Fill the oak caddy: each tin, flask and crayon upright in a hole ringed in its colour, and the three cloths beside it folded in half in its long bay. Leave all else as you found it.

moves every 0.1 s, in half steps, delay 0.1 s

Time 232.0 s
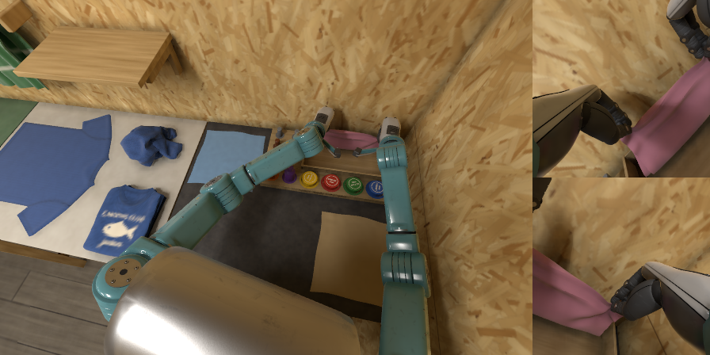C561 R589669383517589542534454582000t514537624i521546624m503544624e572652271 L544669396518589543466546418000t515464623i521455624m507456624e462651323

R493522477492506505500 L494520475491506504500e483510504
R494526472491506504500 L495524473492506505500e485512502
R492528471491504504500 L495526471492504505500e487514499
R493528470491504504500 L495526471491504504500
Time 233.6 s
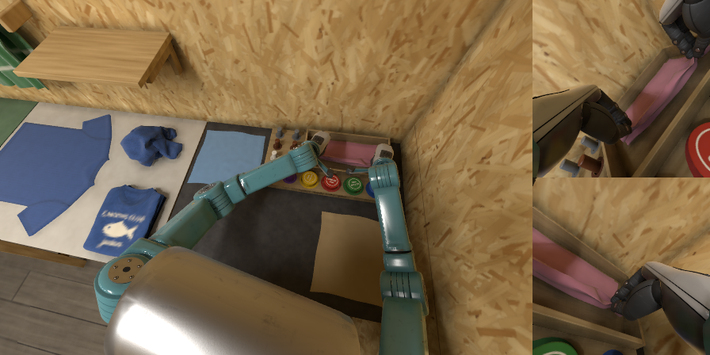C561 R586685366513596524544472585000t514537624i521546624m503544624e574663262 L540684379513596525455528415000t515464623i521455624m507456624e455658321

R499500494496500502500 L496502481496500502500
R498502492496500502500 L495504478496500502500
R497500493496500502500 L496504481496500502500
R499502494496500502500 L496504483496500502500
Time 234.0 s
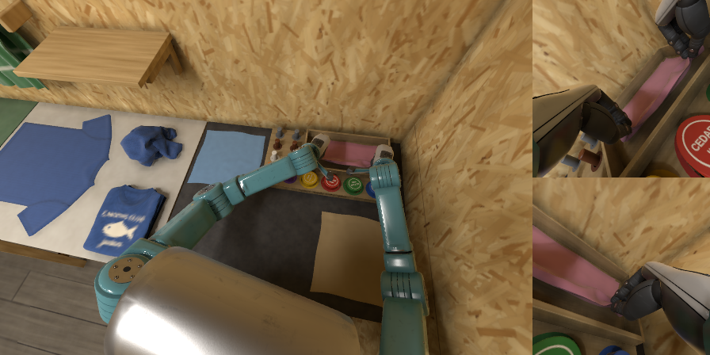C561 R585685365511597522545475586000t514537624i521546624m503544624e574663262 L539684375512597522455525414000t515464623i521455624m507456624e454660320

R500500496496500502500 L497504486496500502500
R500500496 L496502488496500502500
R499500494497502501500 L497502489496500502500
R499502494497502501500 L498502492
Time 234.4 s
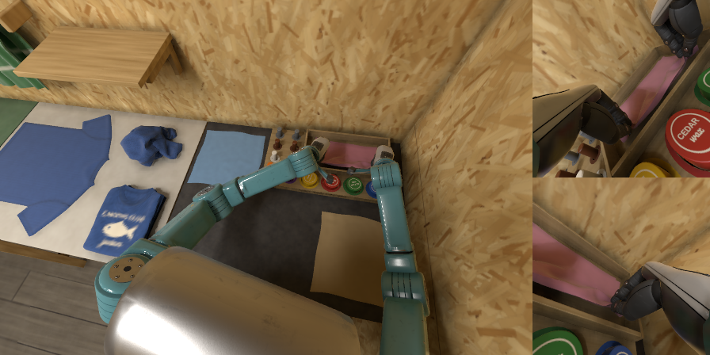C561 R585685364510597520545478586000t514537624i521546624m503544624e574663262 L538685372510598520455522414000t515464623i521455624m507456624e454660320

R499502497497500501500 L499502494497500501500
L498500496
hold
L500500500
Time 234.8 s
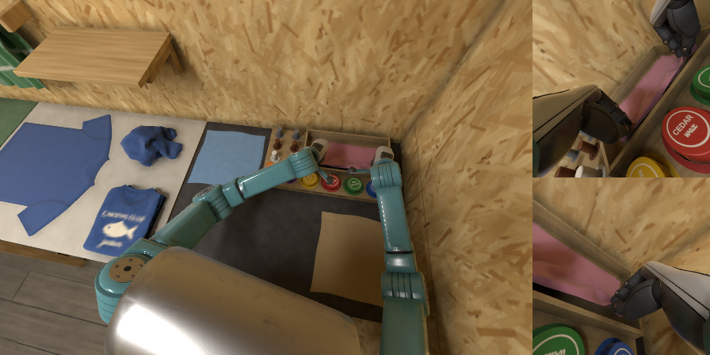C561 R585686363510598519545479587000t514537624i521546624m503544624e574662262 L538685371510598518455521413000t515464623i521455624m507456624e454661320

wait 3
Rt504524490i498486493m502495497 Lt503479492i498513493m498504497
Rt502513495i499499498m501503499 Lt502489496i500500499m498496500
R500498500t501499500i500511502m500510500 Lt501501500i500491500m498486501
Rt501494501i500515502m500514501 L501498503t500508502i501488501
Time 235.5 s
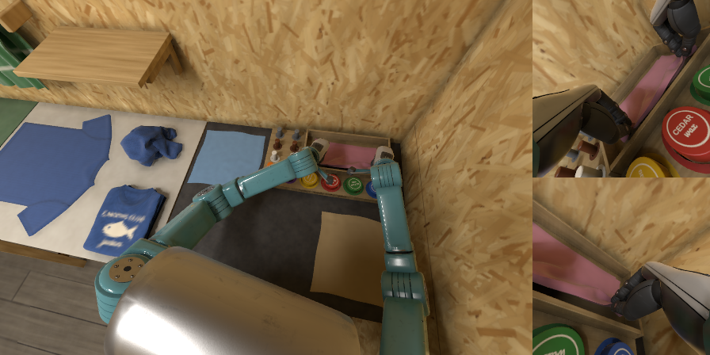C561 R585686363510598519545479587000t514538623i521548625m504547624e574662262 L538685371510598518455521413000t515460622i521453624m505454624e454660320

Rt501492501i500515501m500514501 Li501487502
Ri500508500 Li500490502m500493501
R501498503t500498500i500502499 L502500501
Rm500501500 Li499498500
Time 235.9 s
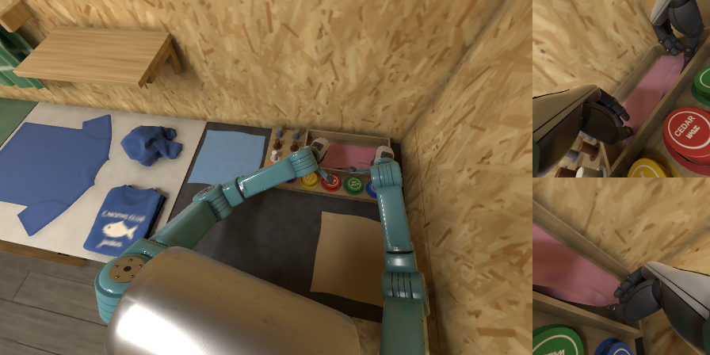C561 R585685363510598519546479587017t515531624i521563626m504562625e574662263 L538685372510598518455521413014t515468624i522439626m504440625e454660320

L501500503
R499500502 L499498502
R501498503 L501498503
R500496504 L501496503
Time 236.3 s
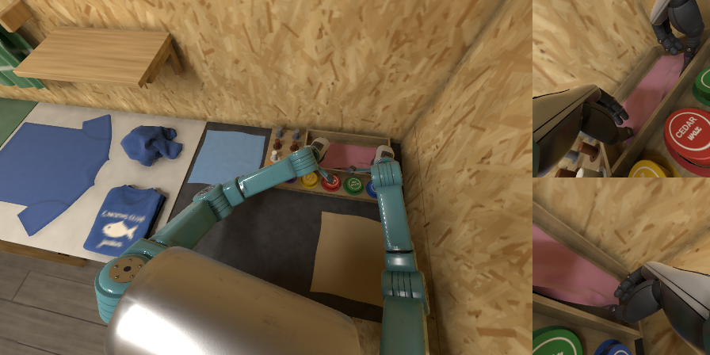C561 R585685364510598519546479587016t515531624i521562625m504563625e574662263 L538685372510598519455521413015t515468624i521438626m505438625e454660320

R501490506 L501490506
R502482508 L502484508
R503472511 L501476510
R503468511 L503470511
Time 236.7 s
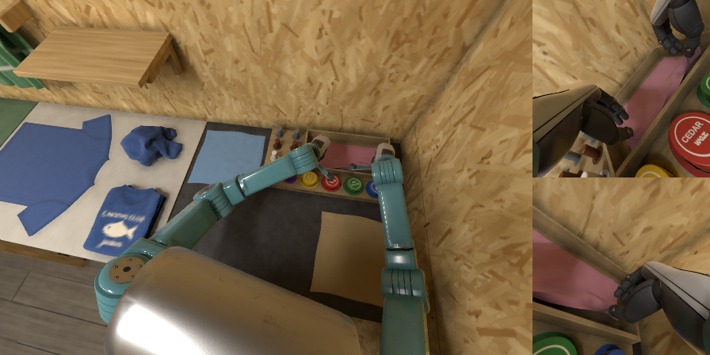C561 R586683365510598519546479586016t515531624i521562625m504563625e574660264 L539683373510598518455521413015t515468624i521438626m505438625e455659321

R502468508 L501468510
R503470507502500501500 L500472507501500498500
R500470507 L500470507
R500468507503500499500 L500470507503500499500
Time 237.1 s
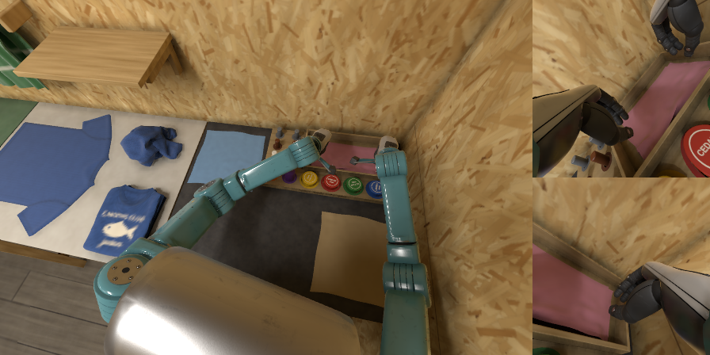C561 R586675367510598519546478586016t515531624i521562625m504563625e574656267 L539676375510598519455522413015t515468624i521438626m505438625e456655323

R501468506504500498500 L501468506506500499500
R502470504504500498500 L500468504
R502482501 L499480502503500499500
R500494500
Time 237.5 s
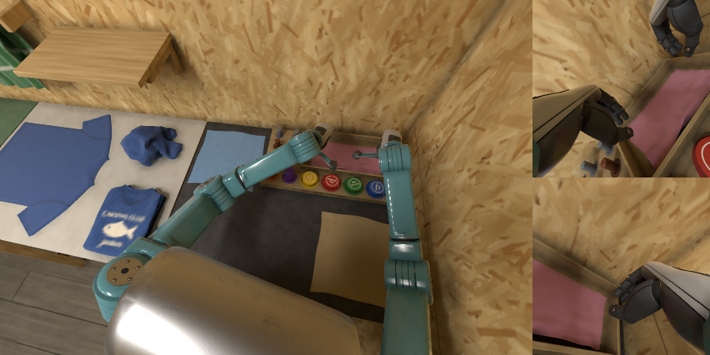C561 R586669368511597521545476586016t515531624i521562625m504563625e574654269 L539669377511597522455524414015t515468624i521438626m505438625e457653324

hold
hold
L500502504503498499500t500497500i500503500m500503500
L497506508504496500500t500495500i500506500m500505500
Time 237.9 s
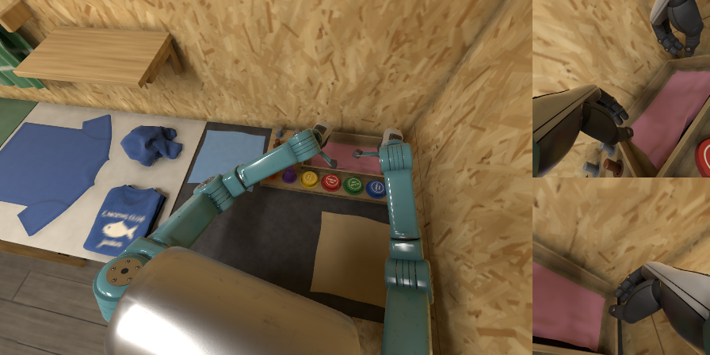C561 R586669368511597522545476586016t515531624i521562625m504563625e574654269 L539669377511597523455525414015t515468624i521438626m505439625e457653324

L496512510506494502500t500495500m500505500e496500502
L497514512511492502500t501497499i500503499m500501499
L497516517513492501500t501490497i500507498m500504499
L497520517513490501500t500499500i500502500m500501500
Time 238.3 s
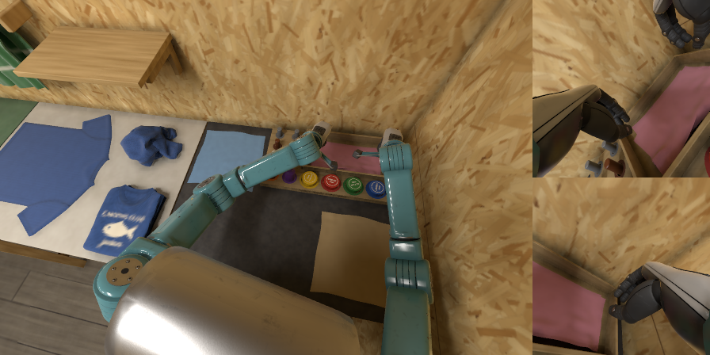C561 R586669368511597521545476586016t515531624i521562625m504563625e574654269 L538671380509595529459530414005t515463624i521444625m505443625e456653324

L497520517515488502500t500494499i500504499m500503500
L495518518514490504500t501490496i499507497m500504498
L495518518514490504500t500502501i500498500m499500500
L495522518515490502500
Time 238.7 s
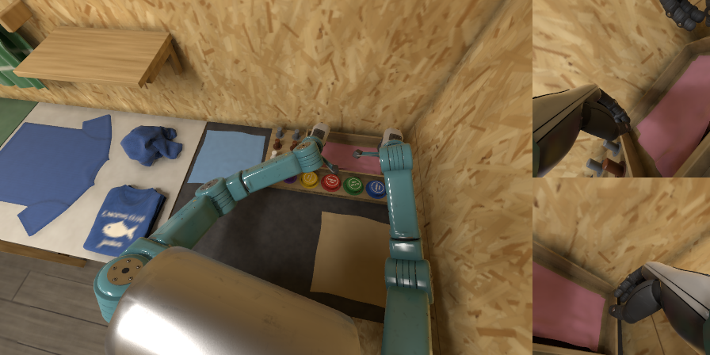C561 R586669368511597521545476586016t515531624i521562625m504563625e574654269 L537676384504592540466539414000t515457623i521447624m504447624e458655322

L495528518513490501500t500505502
L493536519513490501500m500499501
L494538517509494501500
L493536515506496502500
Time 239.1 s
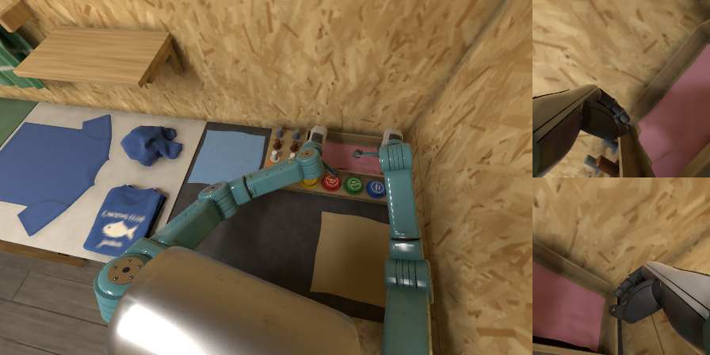C561 R586669368511597521545476586016t515531624i521562625m504563625e574654269 L535683389500588548471546416002t515462624i521445625m504444625e459658320

L494530510
L494526506
L497518505
L498512503
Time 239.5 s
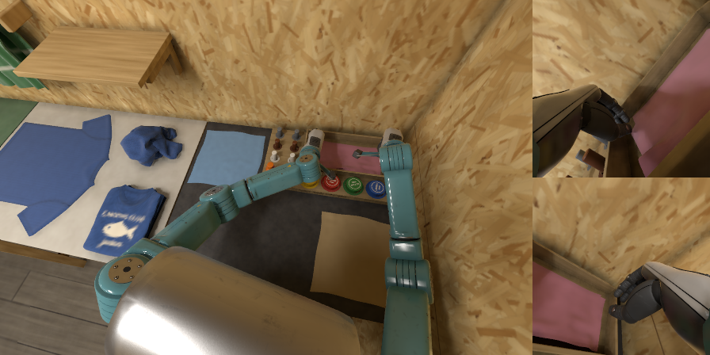C561 R586669368511597521545476586016t515531624i521562625m504563625e574654269 L534688390499587549471547416003t515462624i521445625m504444626e459659319

hold
L500502500
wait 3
L500502500
L500504500
L500506500
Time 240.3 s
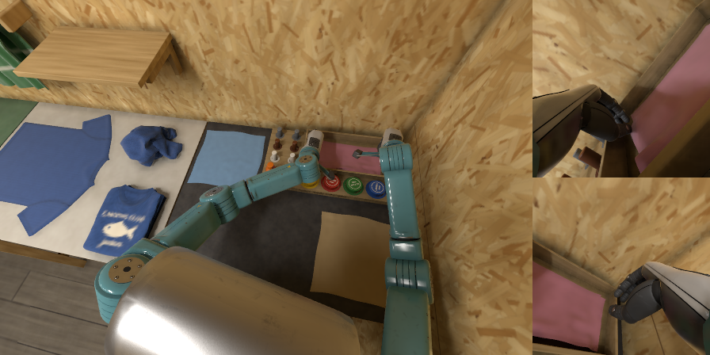C561 R586669368511597521545476586016t515531624i521562625m504563625e574654269 L534689391499587549471547416002t515462624i521445625m504444626e459660318

L500508500
hold
hold
Lt501503501
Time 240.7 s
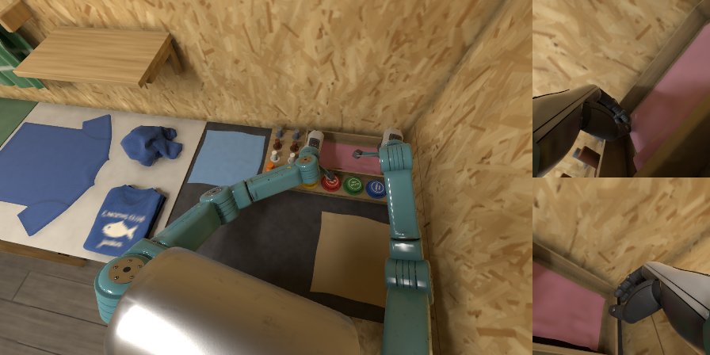C561 R586669368511597522545476586016t515531624i521562625m504563625e574654269 L534689390499587549471547417001t514460624i521445625m504444626e459660318

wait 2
L500506504t502504501
L500506507
L502506508
L503506511t502504501
L503506514
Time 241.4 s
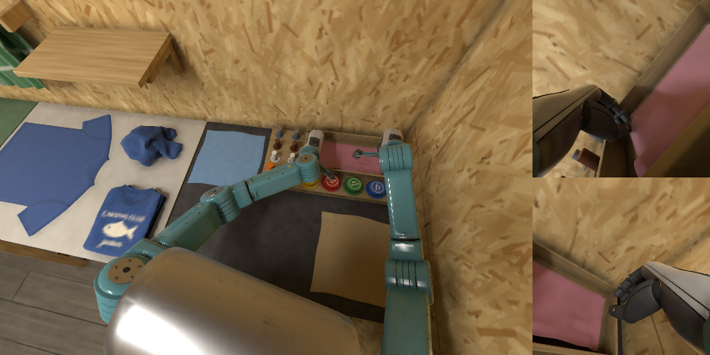C561 R586669368511597522545476586016t515531624i521562625m504563625e574654269 L535689391499587549471547417001t515461624i521445625m504444626e460659318

L503506514t502505501
L503506514
L503506514t501504501
L501508513
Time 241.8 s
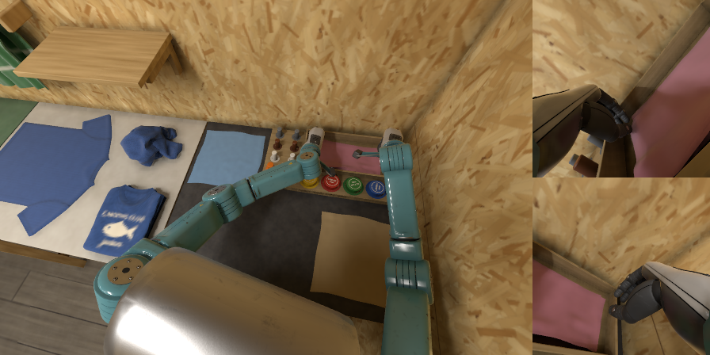C561 R586669368511597522545476586016t515531624i521562625m504563625e574654269 L536689394499587549471547417003t516463624i521445625m504444626e462657319

L501508513
L501508513
L501508510
L500508507
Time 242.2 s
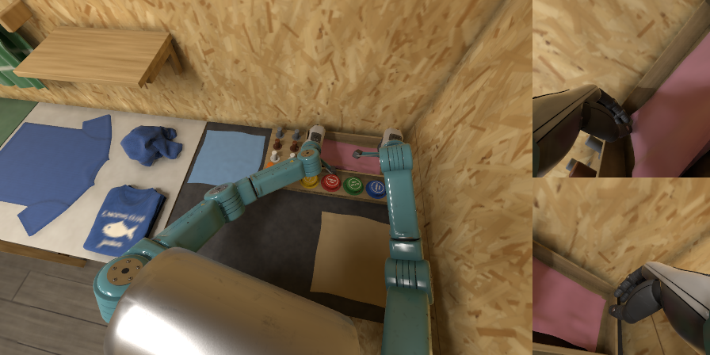C561 R586669368511597522545476586016t515531624i521562625m504563625e574654269 L536689396499587549471547417002t516463624i521445625m504446625e464656319

L498508506m500498500
L498508506
Lm500496501
Lt500503502
Lm500495502
Lm500494502
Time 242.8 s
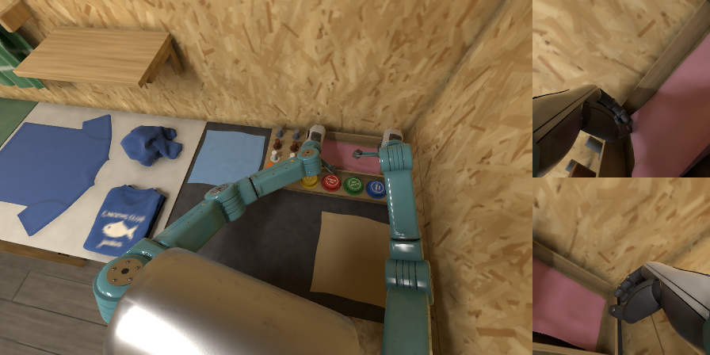C561 R586669368511597522545476586016t515531624i521562625m504563625e574654269 L536689396499587549471547417001t516462624i521445625m504447624e464656319

L498504503t500510501i500494501m500487503
L497496501t500518500i500488501m501479502
L498486496t500523499i500487500m501478501
L499476494496502500500t500522499m501477502
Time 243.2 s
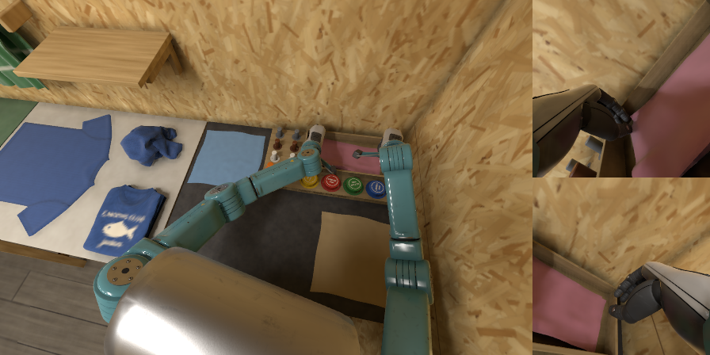C561 R586669368511597522545476586016t515531624i521562625m504563625e574654269 L536688396499587549471547416008t515465625i521439626m504444623e464656319

L500474488489506498500t500509499m500482501e484490514
L504468479485510498500t500496500
L506464471482512498500t500492500m499501500
L507462467481512497500m499510500
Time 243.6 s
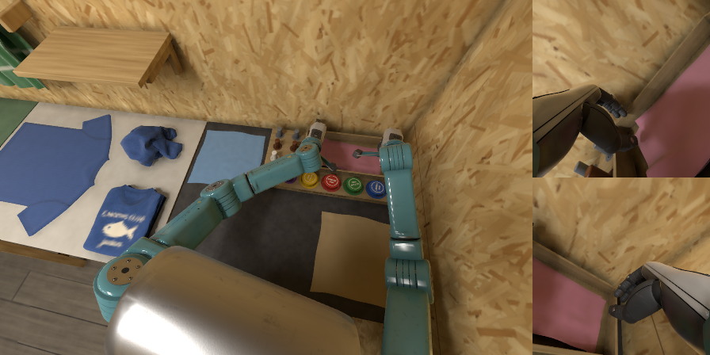C561 R586669368511597522545476586016t515531624i521562625m504563625e574654269 L537683393502590544469542415043t515483624i521431625m505419625e460655321

L505464465479510496500m499511500
L505468463481508497500t500498500
L504472464484506499500
L504476467486506500500
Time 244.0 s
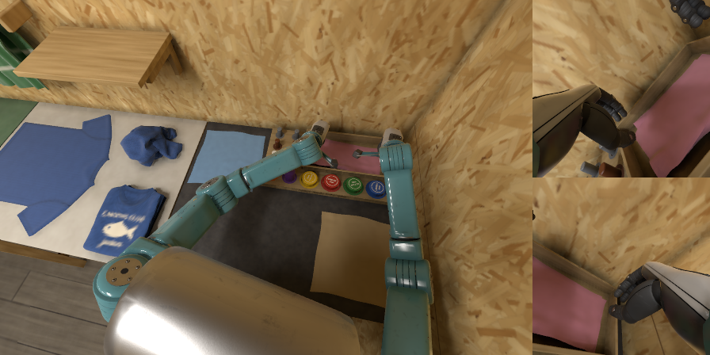C561 R586669368511597521545476586016t515531624i521562625m504563625e574654269 L538675385507595530463531412031t516476624i521431625m504430625e458653323

L504480472488504500500
L505484477491504499500
L503488483491502499500
L502492489
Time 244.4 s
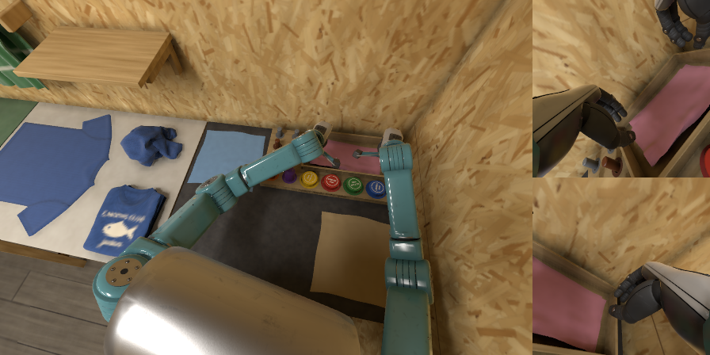C561 R586669368511597521545476586016t515531624i521562625m504563625e574654269 L539671378509597521460523411030t516476624i521431625m504430625e459652323

L500494493497502501500
hold
hold
hold
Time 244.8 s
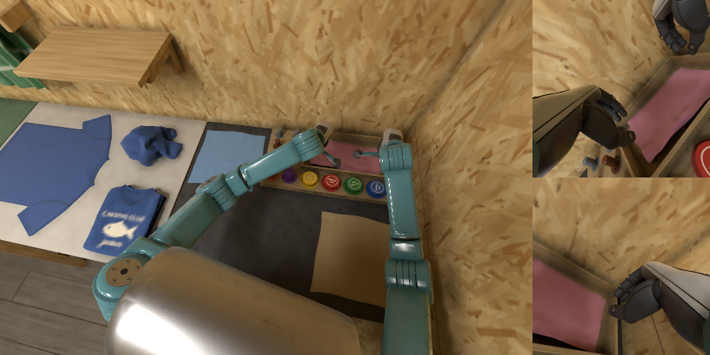C561 R586669368511597521545476586016t515531624i521562625m504563625e574654269 L539670376509598519459521411030t516476624i521431625m504430625e459652323

hold
L498506506503498499500t499499500i500502500m500502500
L497512512506498499500t499497500i500504500m500504500
L494518517509498496500m500504500
L492522524512498496500t500496500i500504500m500504500
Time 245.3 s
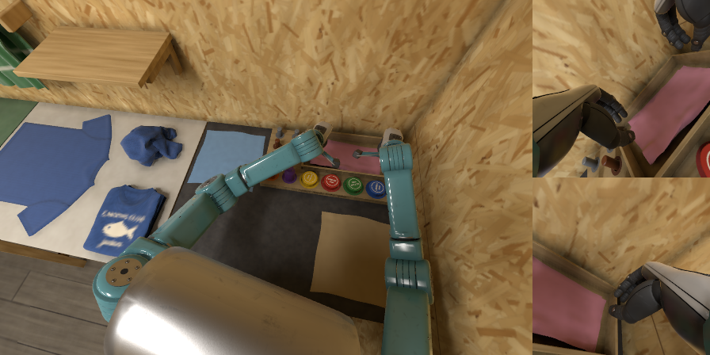C561 R586669368511597521545476586016t515531624i521562625m504563625e574654269 L539671378509597522460523411026t515474624i521433625m504433625e458652323

L489528529513496494500t500496500i500504500m500504500
L489534533516496493500i500504500m500504500
L489538533515498495500t500496500i500504500m500504500
L489540529509498496500i500504500m500504500
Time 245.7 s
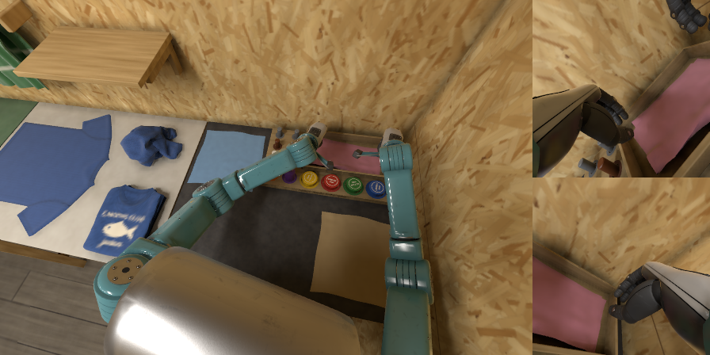C561 R586669368511597521545476586016t515531624i521562625m504563625e574654269 L536679386512594533463535414016t515469624i521438625m504438625e454657322

L492538524507498497500t500496500i500504500m500504500
L494536517t500496500i500504500m500504500e494506498
L496528514503500499500t500496500i500503500m500503500
L495522511t500496500i500502500
